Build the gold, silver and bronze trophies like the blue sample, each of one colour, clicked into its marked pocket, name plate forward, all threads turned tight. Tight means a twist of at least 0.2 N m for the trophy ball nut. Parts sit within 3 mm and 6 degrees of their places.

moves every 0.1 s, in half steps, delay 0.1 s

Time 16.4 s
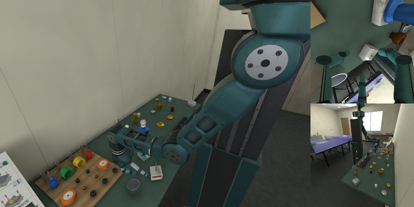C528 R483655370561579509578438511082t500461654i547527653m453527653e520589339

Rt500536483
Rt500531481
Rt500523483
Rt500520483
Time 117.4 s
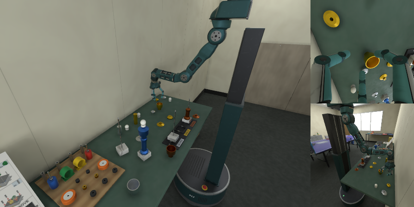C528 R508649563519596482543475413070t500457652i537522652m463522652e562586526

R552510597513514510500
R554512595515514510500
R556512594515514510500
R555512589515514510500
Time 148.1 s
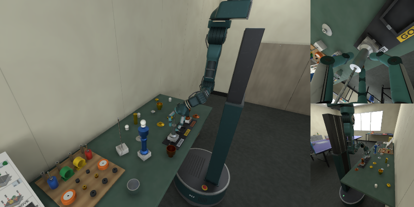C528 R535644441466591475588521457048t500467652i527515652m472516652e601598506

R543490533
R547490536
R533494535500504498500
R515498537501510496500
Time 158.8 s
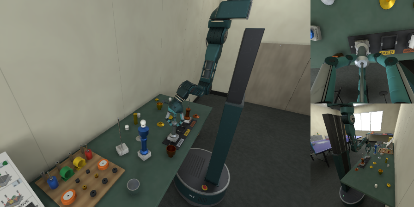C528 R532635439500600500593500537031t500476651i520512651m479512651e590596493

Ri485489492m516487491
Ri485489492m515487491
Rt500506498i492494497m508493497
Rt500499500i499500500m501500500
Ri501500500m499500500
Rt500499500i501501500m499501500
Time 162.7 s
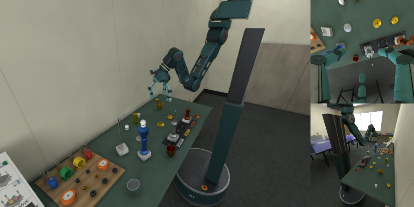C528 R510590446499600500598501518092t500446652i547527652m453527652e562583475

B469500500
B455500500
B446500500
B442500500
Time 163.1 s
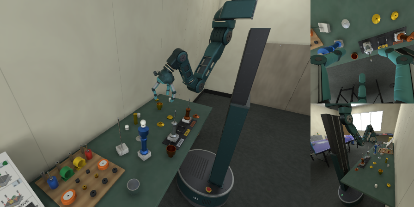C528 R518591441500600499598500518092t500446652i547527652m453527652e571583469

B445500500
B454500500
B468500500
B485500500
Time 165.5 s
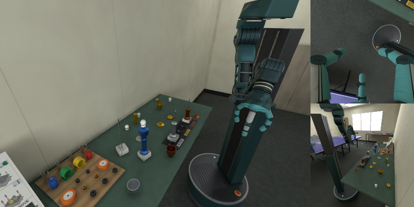C528 R601590368500600500563501578092t500446652i547527652m453527652e621583424

B500500588
B500500587
B500500585
B500500582
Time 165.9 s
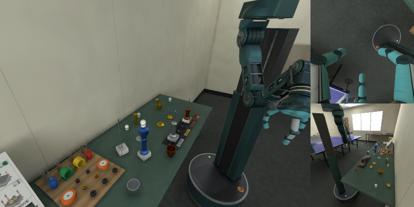C528 R630590360500600500541501591092t500446652i547527652m453527652e635583419

B500500579
B500500575
B500500572
B500500567
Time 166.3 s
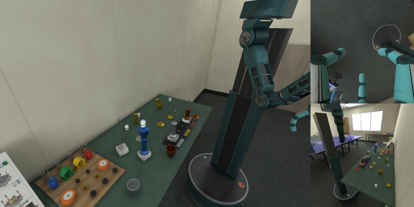C528 R657590358500600499519501598092t500446652i547527652m453527652e648583417

B500500562
B500500556
B500500550
R498500500 B500500543
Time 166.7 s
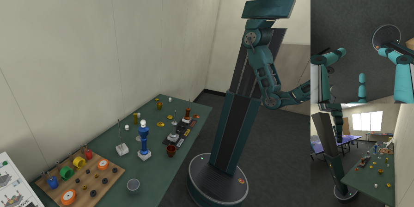C528 R681590362500600499499501600092t500446652i547527652m453527652e661583418

B500500537
B500500531
B500500524
R498500500 B500500516
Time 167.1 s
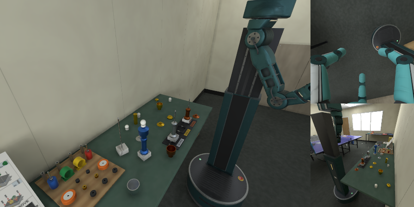C528 R692590365500600499489501599092t500446652i547527652m453527652e666583419

B500500509
B502500503
B508500500
B517500499
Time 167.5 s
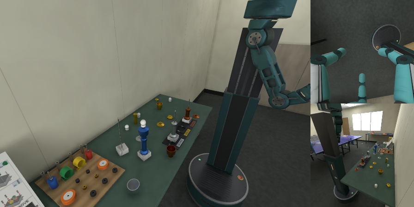C528 R695590367500600499486501599092t500446652i547527652m453527652e667583419

B526500500
R495502493 B535500500
B544500500
B552500500
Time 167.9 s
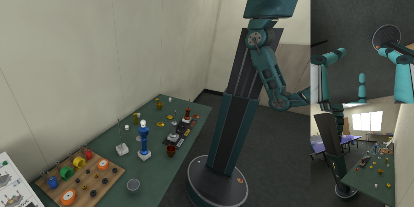C528 R690590359500600499486501599092t500446652i547527652m453527652e662583411

B558500501
B563500501
R498500498 B567500501
B571500501
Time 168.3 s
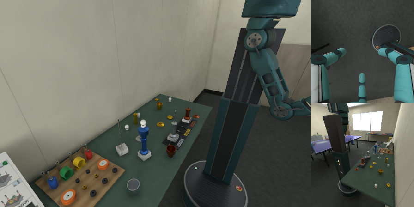C528 R677590339500600499486501599092t500446652i547527652m453527652e649583391

B572500501
B572500501
B571500501
B569500501
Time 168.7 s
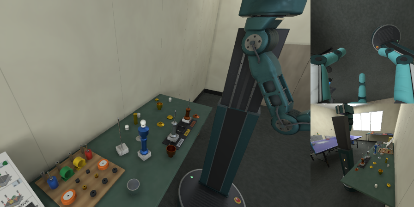C528 R661590313500600499486501599092t500446652i547527652m453527652e633583366

B566500500
B561500500
B554500500
B547500501
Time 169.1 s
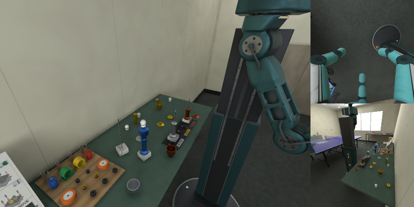C528 R646590289500600500485500599092t500446652i547527652m453527652e619583342

B539500501
B531500501
B522500500
B512500500
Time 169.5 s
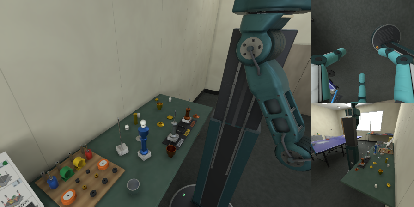C528 R637590275500600500485500599092t500446652i547527652m453527652e610583328

B504500498
B500500494
B500500487
B500500480
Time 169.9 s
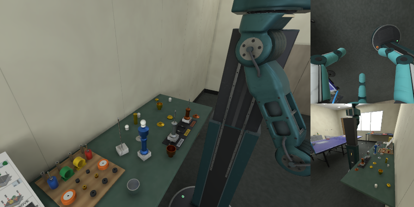C528 R635590272500600500486500599092t500446652i547527652m453527652e608583325

B500500473
B500500466
R496500499 B500500459
B500500453
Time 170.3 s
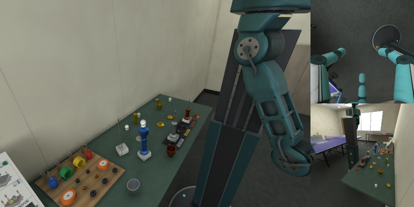C528 R627590269500600499493501600092t500446652i547527652m453527652e604583324

B500500447
B500500442
R498500498 B500500437
B500500432
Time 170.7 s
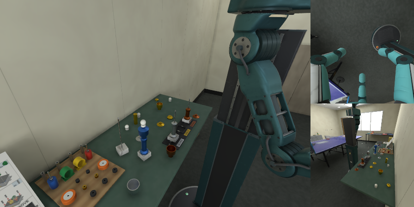C528 R610590265500600499508501600092t500446652i547527652m453527652e595583322

B500500428
R500500502500502500500 B500500424
B500500420
B500500417
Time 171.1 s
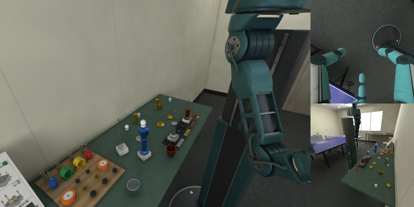C528 R585590263500600499529501596092t500446652i547527652m453527652e582583323

B500500415
R498500500 B500500413
B500500413
B500500412
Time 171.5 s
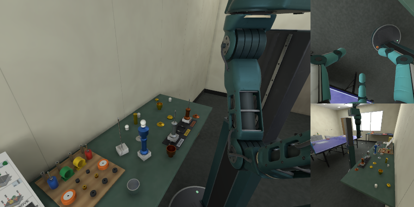C528 R557590268500600500552500586092t500446652i547527652m453527652e568583326

B500500412
B500500412
B500500413
B500500416
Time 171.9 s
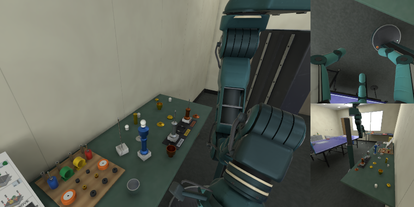C528 R529590280500600500572500570092t500446652i547527652m453527652e555583334

B500500418
B500500422
B500500425
B500500429
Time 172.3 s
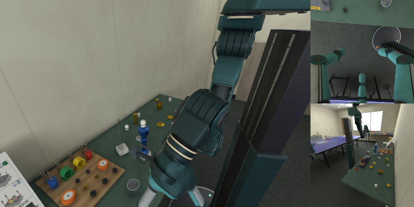C528 R507590298500600500586500551092t500446652i547527652m453527652e545583343

B500500433
B500500439
R502500498 B500500445
B500500450
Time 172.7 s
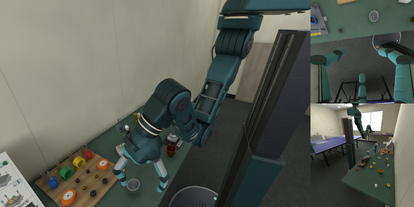C528 R492590316500600500594500533092t500446652i547527652m453527652e538583353

B500500456
B500500463
B500500469
B500500476
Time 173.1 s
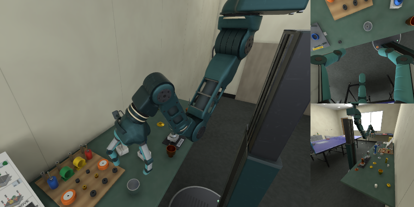C528 R485590329500600500598501520092t500446652i547527652m453527652e535583360

R500500498500498500500 B500500483
B500500491
B502500497
B512500500
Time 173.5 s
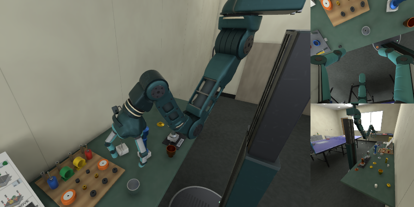C528 R482590335500600500599500515092t500446652i547527652m453527652e534583363

B527500500
B543500500
B553500500
B558500500
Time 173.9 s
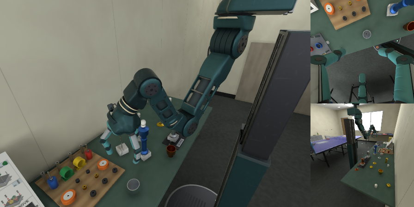C528 R475590339499600500599501515092t500446652i547527652m453527652e526583368

B556500500
B547500500
B534500500
R511496494 B518500500
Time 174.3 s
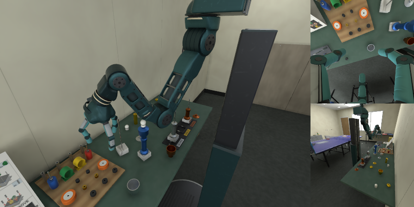C528 R453591353500600500599500515092t500446652i547527652m453527652e506583380

hold
hold
hold
hold
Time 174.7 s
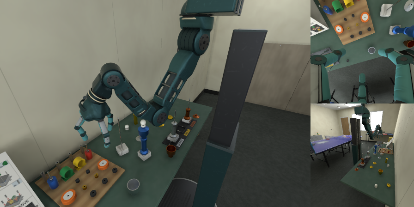C528 R451590354500600500599501515092t500446652i547527652m453527652e502583382

hold
hold
hold
hold
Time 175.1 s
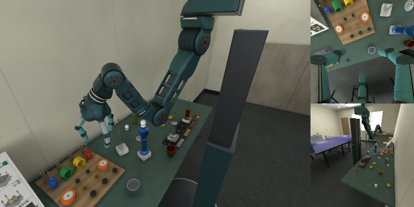C528 R450590354500600500599500515092t500446652i547527652m453527652e502583382

R502500500
R492510515501506496500
R479524533500512490500
R466538551498518484500
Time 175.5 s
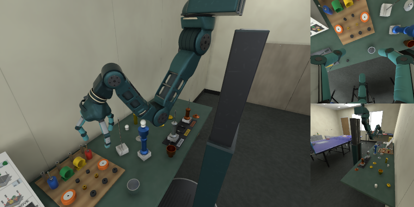C528 R450591355500600500599500514092t500446652i547527652m453527652e502583383

R460548565497524479500
R456552572497528477500
R456556578497528477500
R457558580497528479500
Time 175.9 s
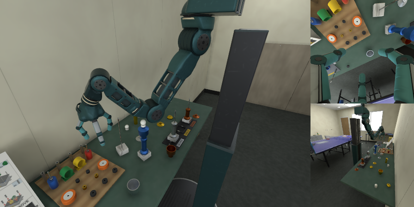C528 R442600368515599497599485498092t500446652i547527652m453527652e497583390

R459558581497528479500
R463560583495530481500
R466562586495530483500
R472564587494528485500
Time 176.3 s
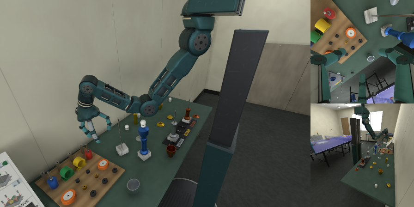C528 R434613384529595490593469479092t500446652i547527652m453527652e492581400

R477564585494528487500
R483566586494530487500
R492566588492532487500
R505566586492532487500
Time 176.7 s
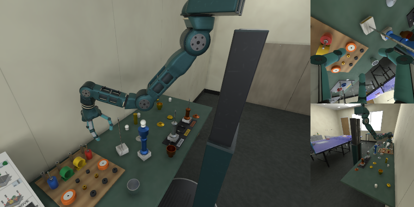C528 R429626402537590478582458462092t500446652i547527652m453527652e488579410

R515566583494532487500
R522566580494534487500
R527564577494534489500
R528558569494532489500
